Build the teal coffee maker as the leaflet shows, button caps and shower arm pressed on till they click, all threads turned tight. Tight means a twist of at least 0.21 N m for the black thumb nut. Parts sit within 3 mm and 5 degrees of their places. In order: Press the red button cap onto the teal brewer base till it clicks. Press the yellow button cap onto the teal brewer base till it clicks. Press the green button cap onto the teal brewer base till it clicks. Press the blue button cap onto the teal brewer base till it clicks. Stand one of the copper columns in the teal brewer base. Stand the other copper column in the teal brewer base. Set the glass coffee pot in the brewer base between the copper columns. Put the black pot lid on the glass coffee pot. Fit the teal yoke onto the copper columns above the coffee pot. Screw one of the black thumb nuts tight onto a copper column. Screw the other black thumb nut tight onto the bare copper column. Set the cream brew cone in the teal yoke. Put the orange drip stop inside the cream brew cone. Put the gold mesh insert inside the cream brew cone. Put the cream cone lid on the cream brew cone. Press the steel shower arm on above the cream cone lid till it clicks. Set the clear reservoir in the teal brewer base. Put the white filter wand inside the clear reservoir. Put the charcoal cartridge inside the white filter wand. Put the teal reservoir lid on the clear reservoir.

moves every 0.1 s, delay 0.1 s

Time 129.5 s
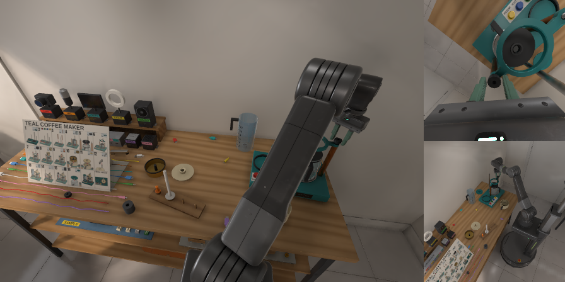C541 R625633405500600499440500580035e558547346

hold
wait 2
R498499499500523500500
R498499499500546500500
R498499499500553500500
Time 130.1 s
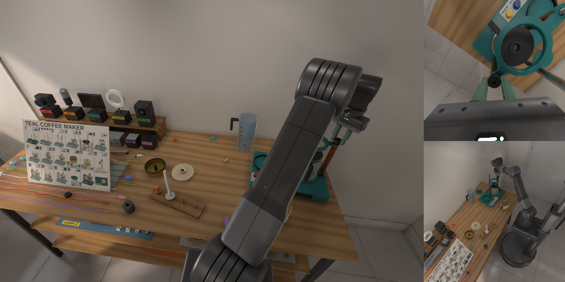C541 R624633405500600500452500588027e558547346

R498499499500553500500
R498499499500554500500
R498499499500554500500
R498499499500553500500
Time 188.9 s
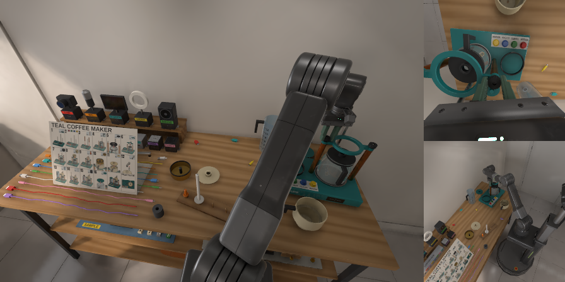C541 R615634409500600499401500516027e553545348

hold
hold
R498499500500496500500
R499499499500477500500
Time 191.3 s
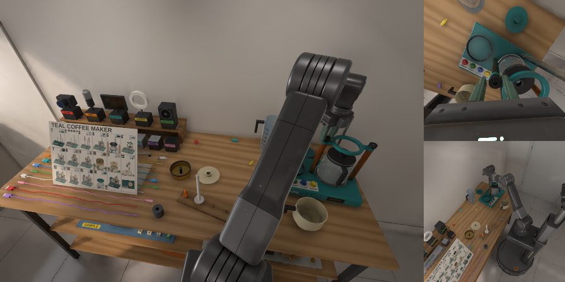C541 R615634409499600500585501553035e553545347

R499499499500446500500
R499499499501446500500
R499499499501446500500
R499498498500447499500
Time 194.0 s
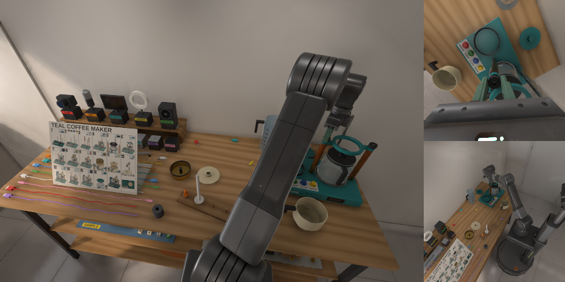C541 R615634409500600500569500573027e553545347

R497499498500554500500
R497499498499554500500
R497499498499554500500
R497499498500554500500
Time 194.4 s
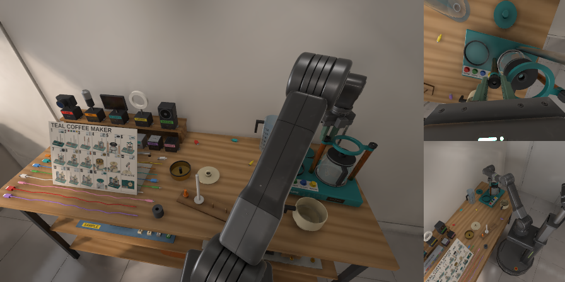C541 R615634409500600500600500499027e553545347

R497499498500554500500
R497499498499554500500
R496499498499554501500
R496499498500554501500
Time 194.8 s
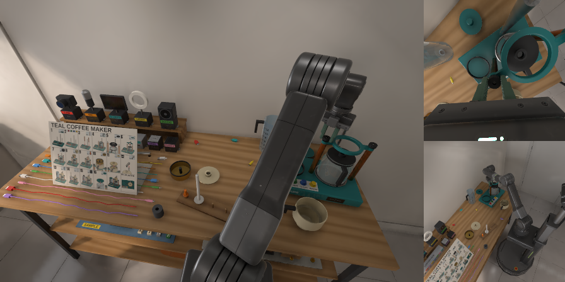C541 R615634409500600500568500426027e553545347

R496499499500554501500
R496499499500554501500
R496499499500554501500
R496499499500554501500
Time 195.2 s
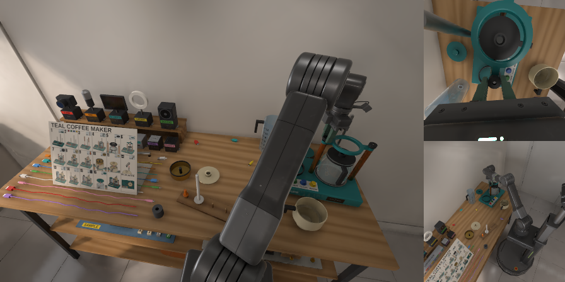C541 R615634409500600500492500400027e553545347

R496499499500554501500
R496499500500554501500
R496499500500554501500
R496499500500554500500
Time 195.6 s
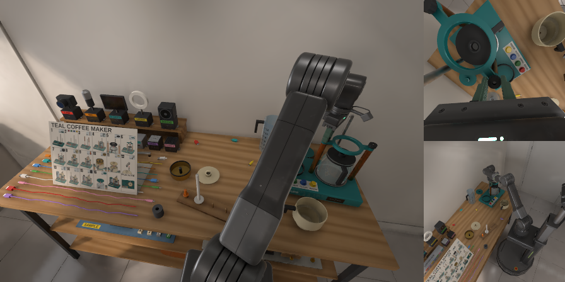C541 R615634409500600500421500438027e553545347

R496499500500554500500
R496499500500554500500
R497499500500551500510
R497499500500532500509
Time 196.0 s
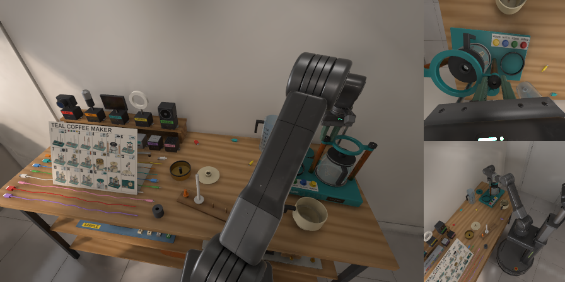C541 R615634409500600499401500515027e553545347

hold
hold
R499499499501496500500
R499499499501477500500
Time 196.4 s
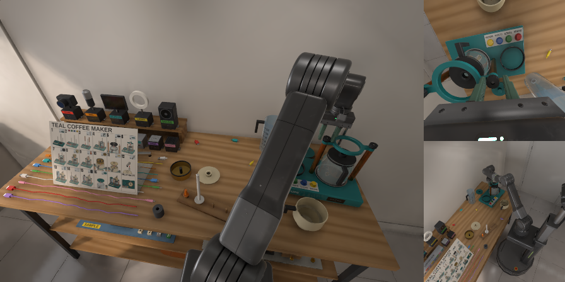C541 R615634409500600500405500532036e553545347

R499499499500457500500
R499499499500449500500
R499499499500447500500
R499499499500446500500
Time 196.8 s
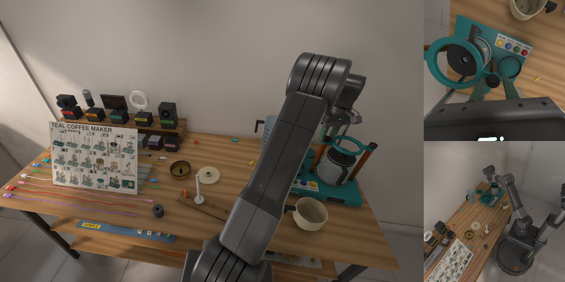C541 R615635409500600500405500469036e553545347

R499499499500446500500
R499499499500446500500
R499499499500447500500
R499499499500447500500
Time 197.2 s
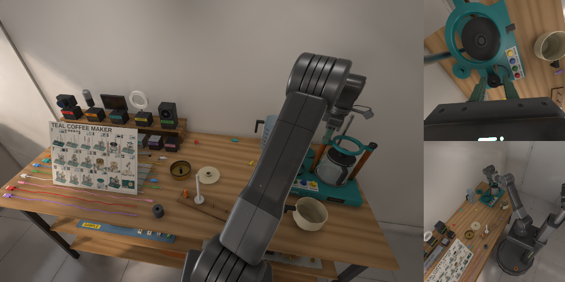C541 R615635409500600500458499409036e553545347

R498499499501446500500
R498499499501446500500
R499498499500447500500
R499499500500447500500
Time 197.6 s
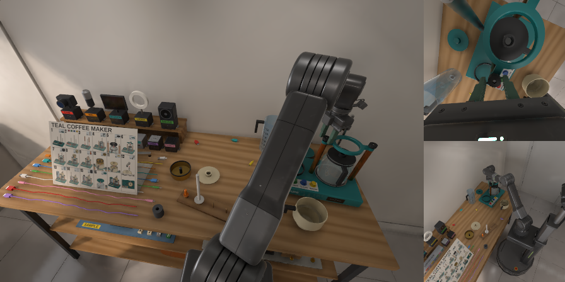C541 R615634409500600500538500408036e553545347

R499499500500446500500
R499499499500446500500
R499499499500447500500
R499499499500447500500
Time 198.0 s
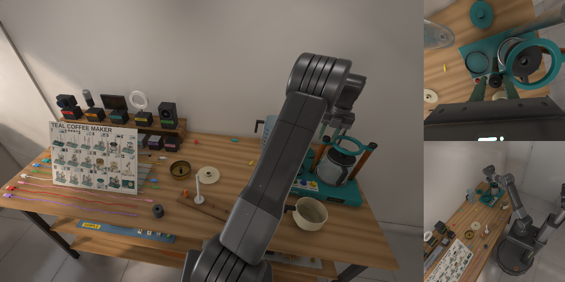C541 R615635409499600500594501465036e553545347

R499499499500446500500
R498499499501446500500
R498499499501446500500
R499498499500447499500
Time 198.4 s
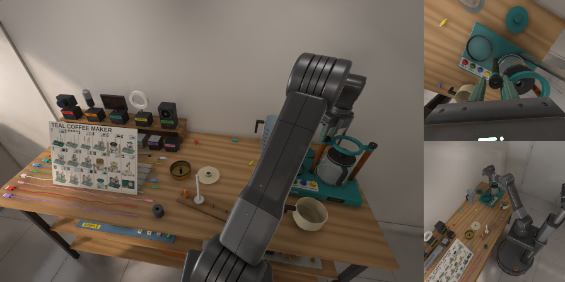C541 R615635409499600500589501545036e553545347

R499499499500447499500
R499499499500446500500
R499499499500446500500
R499499499500447500500
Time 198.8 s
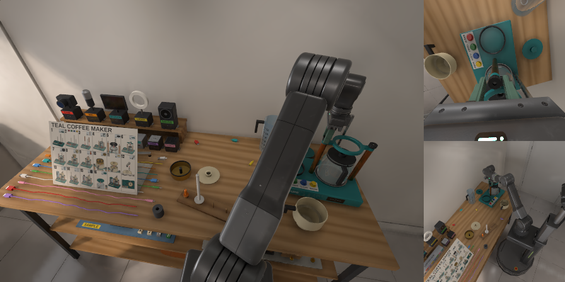C541 R615634409500600500528501596036e553545348

R499499499501447500500
R499499499501446500500
R499499499500450500500
R498499499500469500500
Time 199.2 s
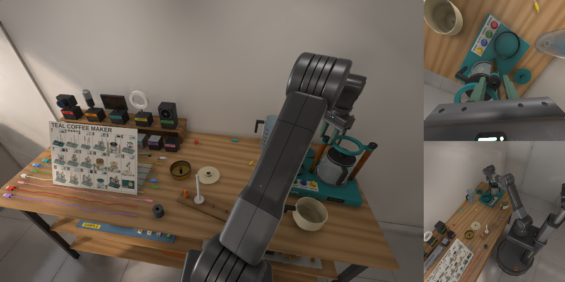C541 R615634409500600500449500586036e553545347

hold
hold
R499499499500500500465
hold
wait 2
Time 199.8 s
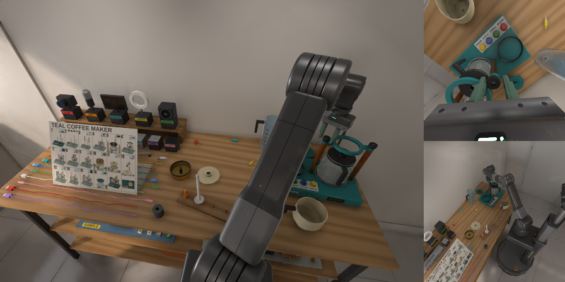C541 R615635409499600500435500576036e553545347

hold
hold
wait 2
R498499500500522500500
R498499500500545500500
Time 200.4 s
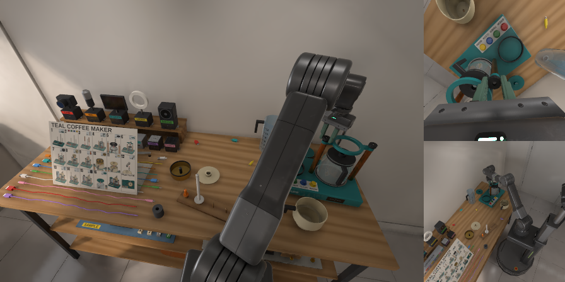C541 R615635409500600500435500576027e553545348

R498499500500552500500
R499499500500553500500
R499499500500553500500
R499499499500552500500
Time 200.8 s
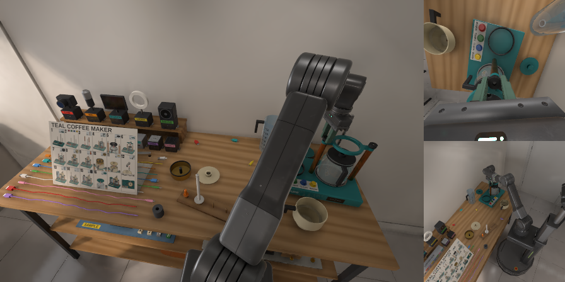C541 R615635409499600500503500600027e553545347

R498499499500552500500
R498499499499553500500
R498499498499553500500
R498499498499553500500
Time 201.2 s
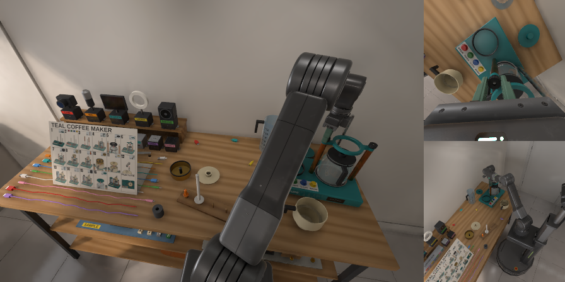C541 R615635410500600500574500567027e553545347

R498499498499552500500
R497499498500552500500
R497499498500553500500
R497499497499553501500
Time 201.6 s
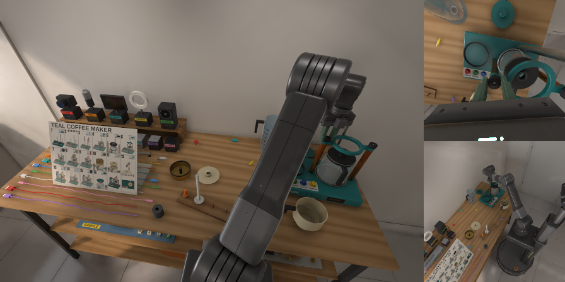C541 R615635410500600500600500494027e553545347

R496499497499552501500
R496499498500552501500
R496499498500553501500
R496499498500553501500
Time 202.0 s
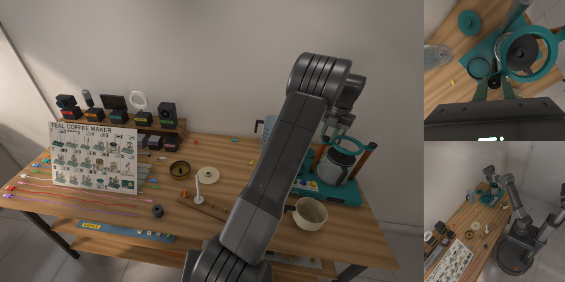C541 R615635409500600500565500424027e552545347

R495499498500552501500
R495499499500552501500
R495499499500553501500
R495499499500553501500
